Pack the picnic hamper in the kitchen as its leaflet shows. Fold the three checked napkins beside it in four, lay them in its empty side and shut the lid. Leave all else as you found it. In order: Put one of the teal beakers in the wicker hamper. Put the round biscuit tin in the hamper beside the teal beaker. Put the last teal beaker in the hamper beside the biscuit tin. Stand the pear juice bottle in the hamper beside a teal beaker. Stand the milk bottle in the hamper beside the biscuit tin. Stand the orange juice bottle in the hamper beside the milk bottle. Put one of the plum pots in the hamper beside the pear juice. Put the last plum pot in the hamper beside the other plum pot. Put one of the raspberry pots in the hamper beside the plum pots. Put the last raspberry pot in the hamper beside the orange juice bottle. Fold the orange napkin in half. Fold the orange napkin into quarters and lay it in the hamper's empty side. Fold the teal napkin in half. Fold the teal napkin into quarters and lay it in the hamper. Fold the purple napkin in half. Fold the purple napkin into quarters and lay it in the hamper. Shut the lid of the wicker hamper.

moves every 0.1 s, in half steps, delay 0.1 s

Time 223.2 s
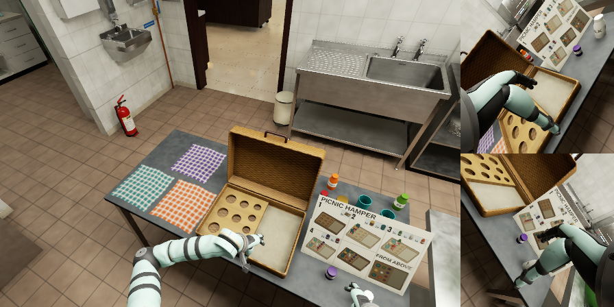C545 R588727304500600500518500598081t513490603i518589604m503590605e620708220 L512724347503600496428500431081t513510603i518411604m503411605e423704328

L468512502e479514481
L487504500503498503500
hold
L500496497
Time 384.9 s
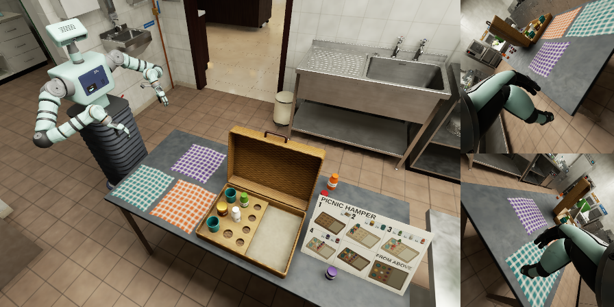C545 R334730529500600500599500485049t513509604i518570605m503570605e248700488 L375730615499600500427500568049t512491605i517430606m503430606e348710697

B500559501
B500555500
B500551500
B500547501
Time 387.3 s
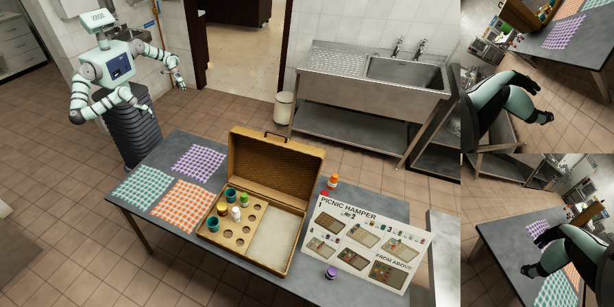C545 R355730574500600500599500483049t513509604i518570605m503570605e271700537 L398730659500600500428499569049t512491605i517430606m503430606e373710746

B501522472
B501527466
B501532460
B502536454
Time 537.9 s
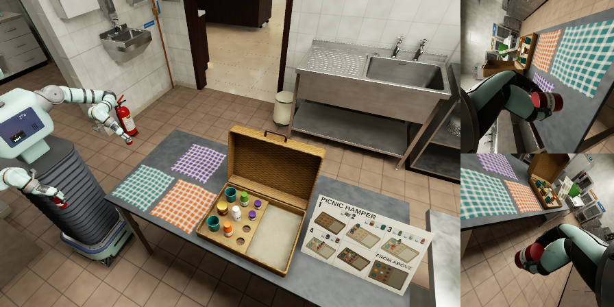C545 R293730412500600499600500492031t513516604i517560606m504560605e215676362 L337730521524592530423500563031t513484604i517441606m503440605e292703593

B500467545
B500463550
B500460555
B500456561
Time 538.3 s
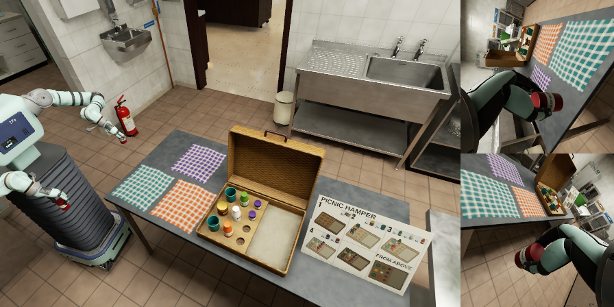C545 R298730410500600499600500505031t513516604i517560606m504560605e228676350 L327730524520592533415500552031t513484604i517441606m503440605e272703589

B500452566
B500449569
B500447572
B501445575
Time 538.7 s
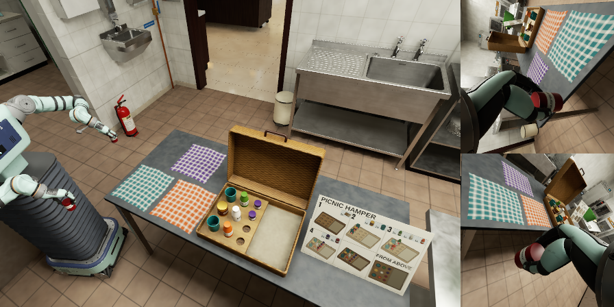C545 R306730409500600499597500525031t513516604i517560606m504560605e250676336 L311730527513592537406500534031t513484604i517441606m503440605e245703579

B501443578
B501441580
B501441581
B501440582
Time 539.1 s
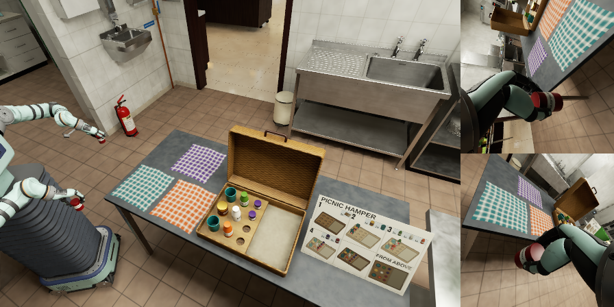C545 R315730409500600499588500547031t513516604i517560606m504560605e278676326 L293730525504592539401500511031t513484604i517441606m503440605e216704561

B501440582
B502440582
B502440581
Ri501487496m499492497 B501442579
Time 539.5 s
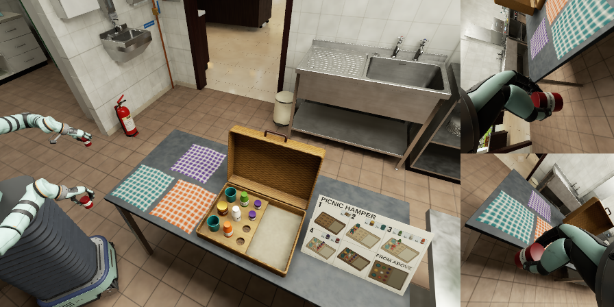C545 R325730412501600500573500568031t513516604i517560606m504560605e311676322 L274730519494592539401500485031t513484604i517441606m503440605e191704534

B501444577
B501445575
B500447572
B500450568
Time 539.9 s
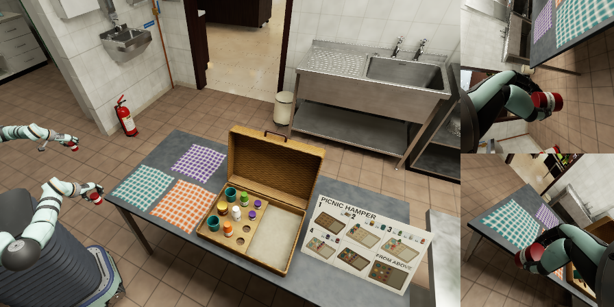C545 R334730418501600500555500584030t512516604i519559605m503559605e341676327 L259730509485592536408500462031t513484604i517441606m503440605e174704503

B500454563
B500457559
B500461554
B500464548
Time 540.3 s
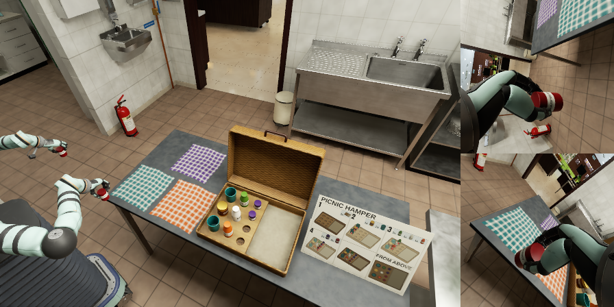C545 R340730423500600500537500593030t512516604i519559605m503559605e365676336 L248730497478592532417500444031t513484604i517441606m503440605e166704475

B500469542
B500473537
B499478531
B499483524
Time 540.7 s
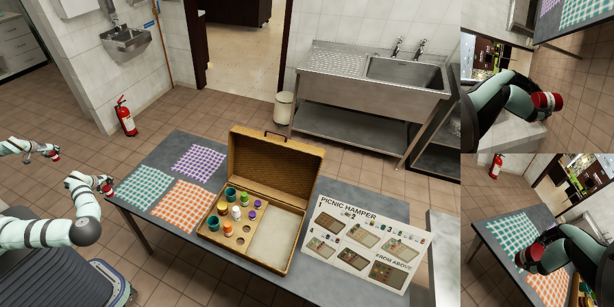C545 R343730428500600500524500597030t512516604i519559605m503559605e380676345 L243730489474592529425499434031t513484604i517441606m503440605e164703456

B500488516
Lt501479495 B500492510
hold
B500497500
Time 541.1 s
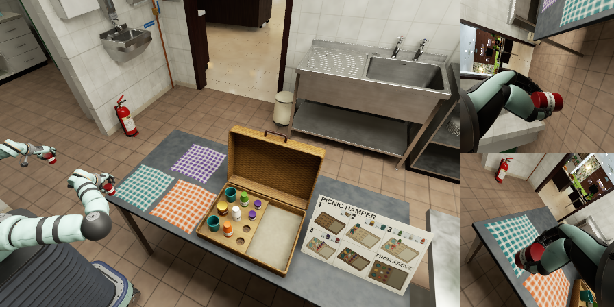C545 R344730430500600500518500598030t512516604i519559605m503559605e386676349 L240730485472592527429499429031t513484604i517441606m503440605e163703448

B502492499
B503486500
Rt503521495m501493498 B503481500
B504476500
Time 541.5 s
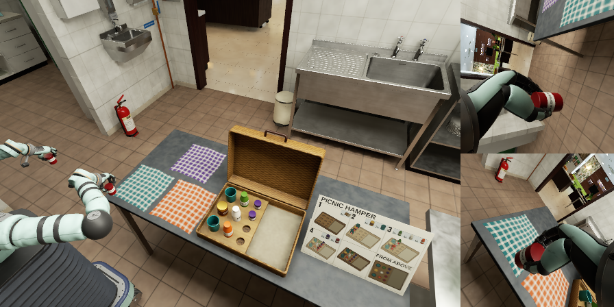C545 R346729430501600500518500598030t512516604i519559605m503559605e389676348 L242730485473592527429500429031t512484604i517441606m503440605e167703447

B505471500
B506466500
B507461500
B508456500
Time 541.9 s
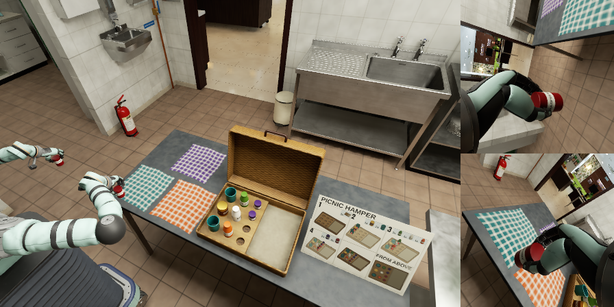C545 R360730425501600500518500598031t513516604i519559605m503559605e401676344 L255730481472592527429500429031t512484604i517441606m503440605e179703443

B509452500
B509449499
B510445499
B511441500
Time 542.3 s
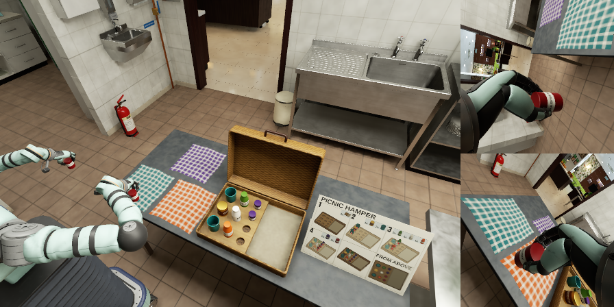C545 R380730419501600500519500598031t513516604i519559605m503559605e422676337 L276730474472592527429499429031t512484604i517441606m503440605e200703437

B511438500
B511435500
B512434500
B513432500
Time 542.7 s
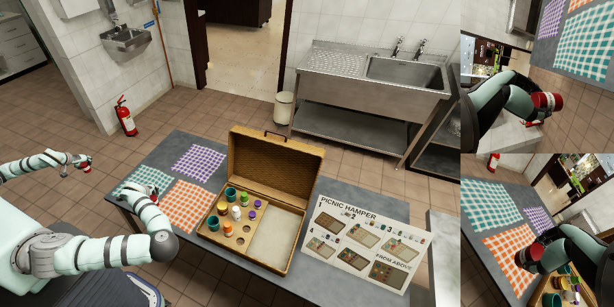C545 R407730410501600500519500598031t513516604i519559605m503559605e448676329 L302730466472592527429500429031t512484604i517441606m503440605e226703428

B513430500
B512429500
B512429500
B513429500
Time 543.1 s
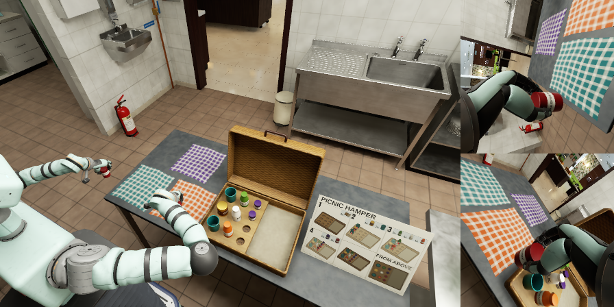C545 R437730401501600500519500598031t513516604i519559605m503559605e478676319 L333730456472592527429499429031t512484604i517441606m503440605e256703419

B513430499
B512430499
B512431500
B512433500
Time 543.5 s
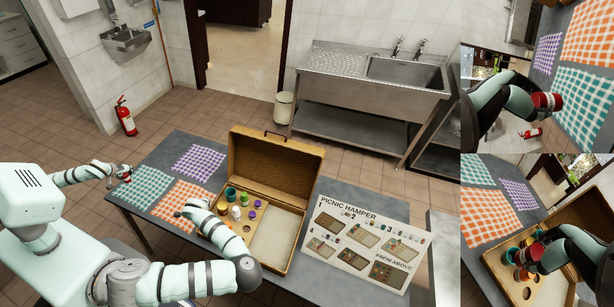C545 R468730391501600500519500598031t513516604i519559605m503559605e509676309 L364730447472592527429499430031t512484604i517441606m503440605e287703409

Rt503522494i498487497 B512434500
B512437500
B511440500
B510443500
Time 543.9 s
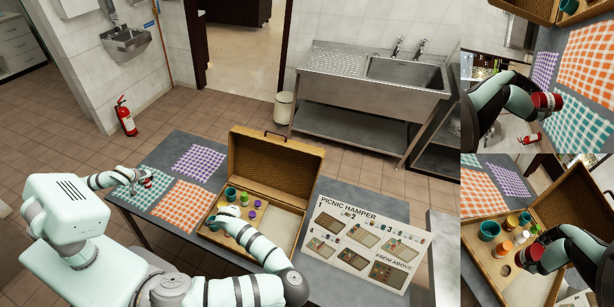C545 R496730382500600500519500598031t513516604i518560605m503560605e537676300 L392730437472592527429499430031t512484604i517441606m503440605e315703400

B510446500
B509450500
B508454500
B507458500
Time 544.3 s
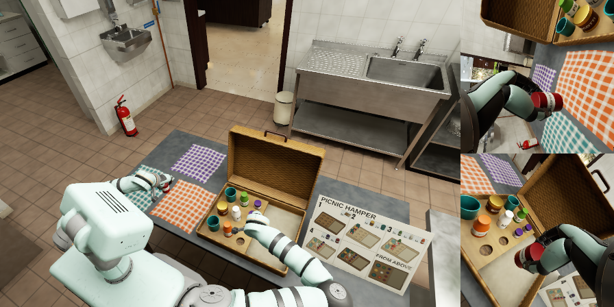C545 R520730374500600500519500598031t514517604i518560605m503560605e561676293 L416730430472592527429499430031t512484604i517441606m503440605e339703392

B507463500
B506468500
B505473500
Rt501521495 B504478500
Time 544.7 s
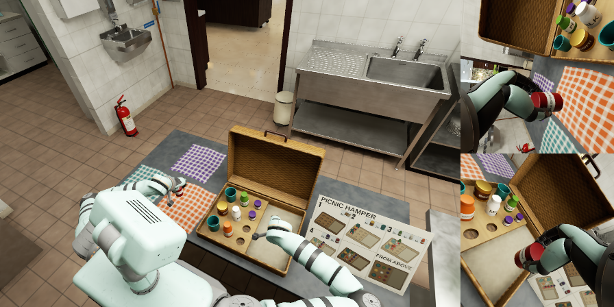C545 R537730369500600500519500598031t514517604i518560605m503560605e577676288 L432730425472592527429499430031t512484604i517441606m503440605e355703387

B503483500
B502489500
B501494500
hold
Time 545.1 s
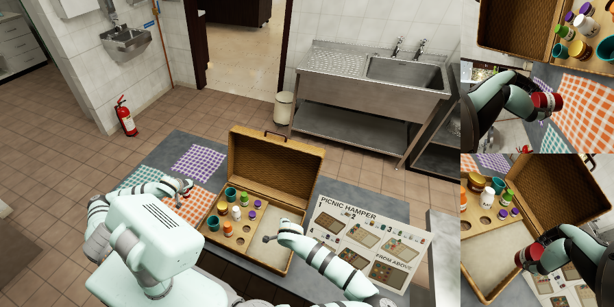C545 R544730367500600500519500598031t514516604i517560605m503560605e585676285 L440730422472592527429499430031t512484604i517441606m503440605e363703385

hold
hold
hold
hold
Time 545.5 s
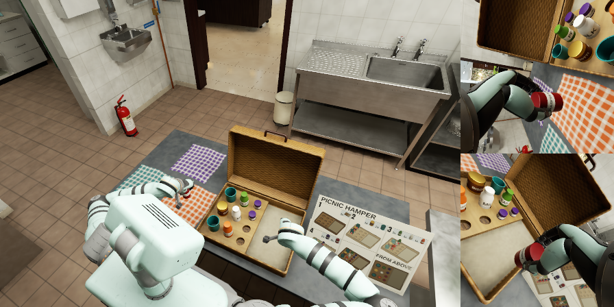C545 R544730367501600500519500598031t514516605i517560605m503560605e585676285 L440730422472592527429500430031t512484604i517441606m503440605e363703385

Rt500521495
hold
hold
hold
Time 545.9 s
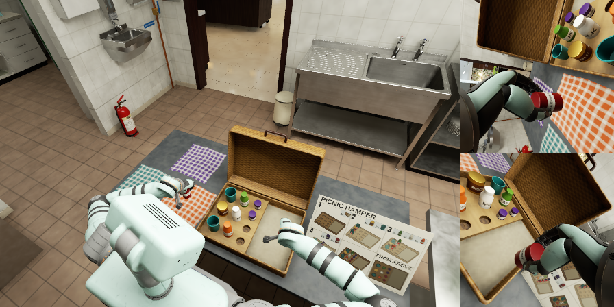C545 R544730367501600500519500598031t513516605i517560605m503560605e585676285 L440730422472592527429499430031t512484604i517441606m503440605e363703385

R489502506
R480508517
R470514527
R463518533
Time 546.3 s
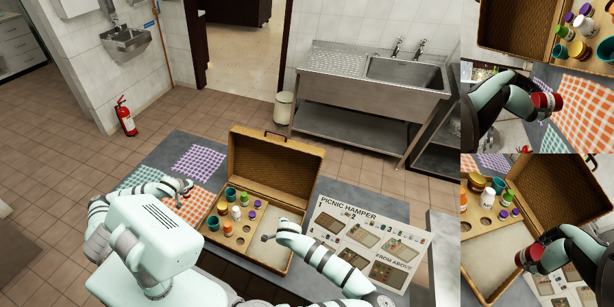C545 R542731369500600500519500598031t512516605i517560605m503560605e585678288 L440730422472592527429500430031t512484604i517441606m503440605e363703385

R460520536500498500500
R458520537
R458520537
R460520536
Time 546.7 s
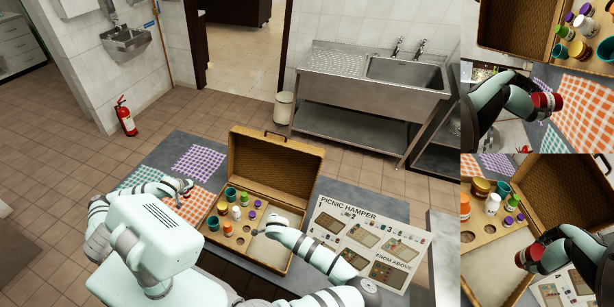C545 R533736377500600499518501598031t512516605i517560605m503560605e581685300 L440730422472592527429499430031t512484604i517441606m503440605e363703385

R460520536
R460520536503498500500
R460520536
R461518535
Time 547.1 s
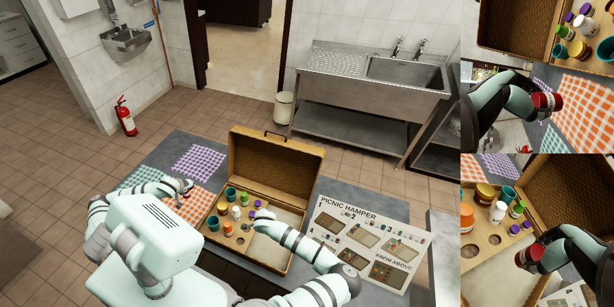C545 R524741386500600500517500598031t512516605i517560605m503560605e574692311 L440730422472592527429499430031t512484604i517441606m503440605e363703385

R460518536
R460520536
R464524532500498500500
R469528528
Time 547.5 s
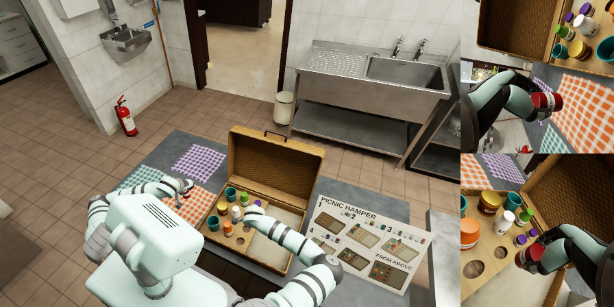C545 R515747394500600500517500599031t512516605i517560605m503560605e566697320 L440730422472592527429499430031t512484604i517441606m503440605e363703385

R475534520
R485540513e478520511
R494548505e484520503
R499552498
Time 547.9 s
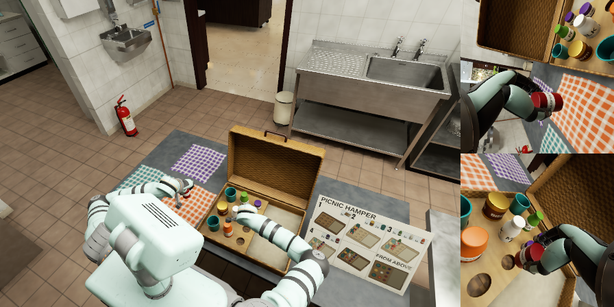C545 R510755400500600499516501599031t512516605i517560605m503560605e559701325 L440730422472592527429499430031t512484604i517441606m503440605e363703385

R502546496
R500538497
R500528497
R500516497
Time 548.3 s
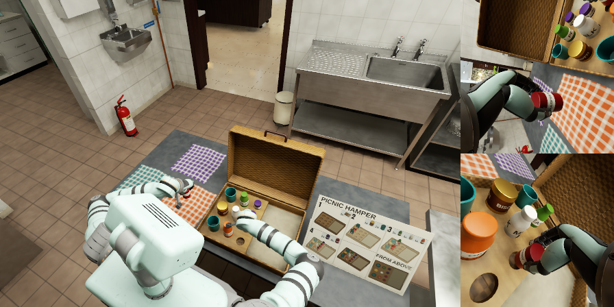C545 R509766400500600499516501599031t512516605i517560605m503560605e556706324 L440730422472592527429500430031t512484604i517441606m503440605e363703385

R500506497
hold
Lt502478495
Rt502522494
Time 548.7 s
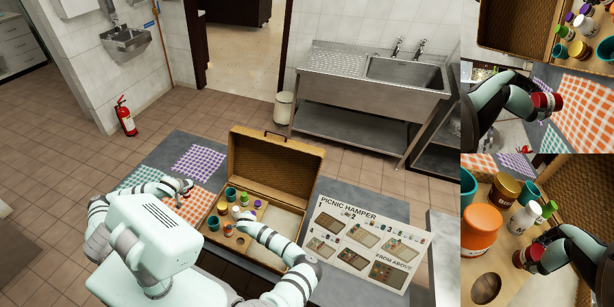C545 R509769400500600500516500599031t512516605i517560605m503560605e555708323 L440730422472592527429500430031t513484605i517441606m503440605e363703385

hold
hold
hold
R503496497
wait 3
R497498500
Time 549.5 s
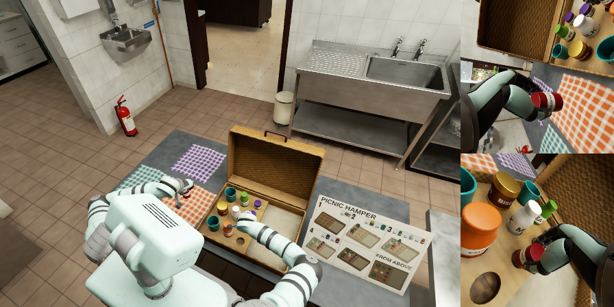C545 R510769400500600500516500599031t512517604i517560606m503560605e555708323 L440730422472592527429500430031t513484605i517441606m503440605e363703385

R496498501
R497498500
hold
R500502497
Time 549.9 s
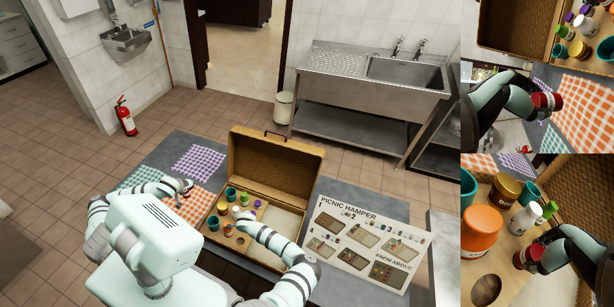C545 R509769401500600500516500599031t512517604i517560606m503560605e555708324 L440730422472592527429500430031t513484605i517441606m503440605e363703385

R500504497
R502506499
R502506499
R500506497
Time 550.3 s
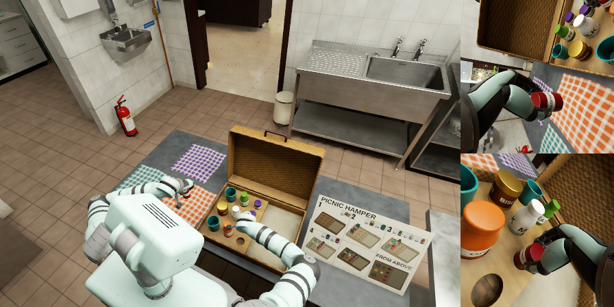C545 R509771401500600500516500599031t512517604i517560606m503560605e554709324 L440730422472592527429500430031t513484605i517441606m503440605e363703385

R500506497
R500506497
R500506497
R500506497
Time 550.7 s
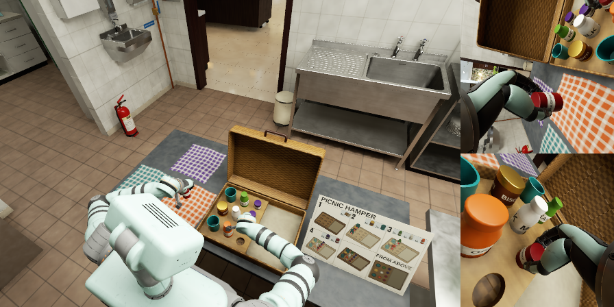C545 R509773401500600500516500599031t512517604i517560606m503560605e553710323 L440730422472592527429500430031t513484605i517441606m503440605e363703385

R500504497
R500502497
R500502497
hold
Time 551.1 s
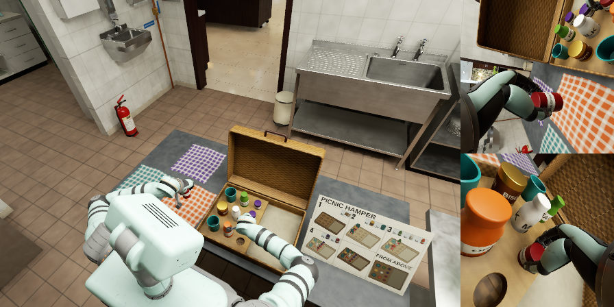C545 R509775401500600500516500599031t512517604i517560606m503560605e553710323 L440730422472592527429500430031t513484605i517441606m503440605e363703385

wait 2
Rt501511498i500493499m500496499
Rt500499500i500499500m500499500
Ri500501500m500501500
Rt500499500i500502500m500502500
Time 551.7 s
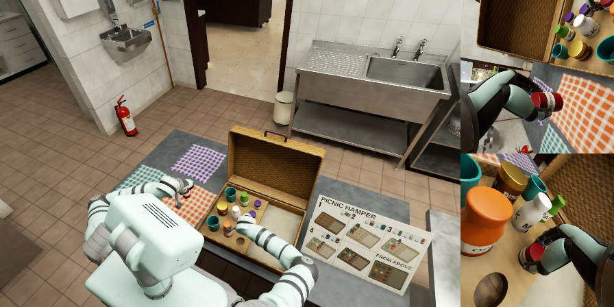C545 R509775401500600500516500599032t512516605i518560606m503560605e553711323 L440730422472592527429500430031t513484605i517441606m503440605e363703385

Rt500499500i500502500m500503500
Rt500498500i500503500m500503500
Rt500493500i500508500m500508500
Rt500494500
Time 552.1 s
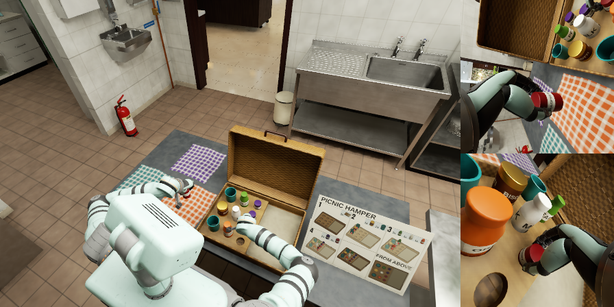C545 R509775401500600500516500599037t512513605i518563606m503563605e553711323 L440730422472592527429500430031t513484605i517441606m503440605e363703385

Rt500496500
hold
Rt501500500
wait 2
R502482499
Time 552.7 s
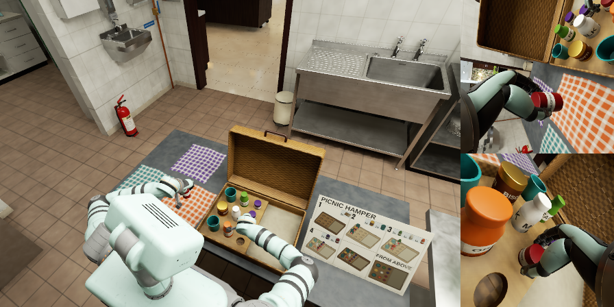C545 R509775401500600500516500599049t513508605i518570606m503570605e553711323 L440730422472592527429500430031t513484605i517441606m503440605e363703385

R502464499
R500448497e516474507
R502438496e519468508
R502434496e518468506
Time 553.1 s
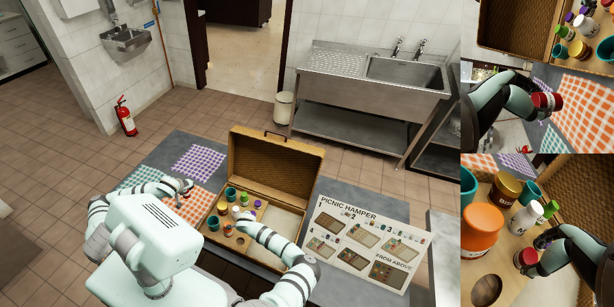C545 R509768401500600500516500599049t513508605i518570606m503570605e555707324 L440730422472592527429500430031t513484605i517441606m503440605e363703385

R503434495e519468505
R513442487
R523452478500500500500
R533462471
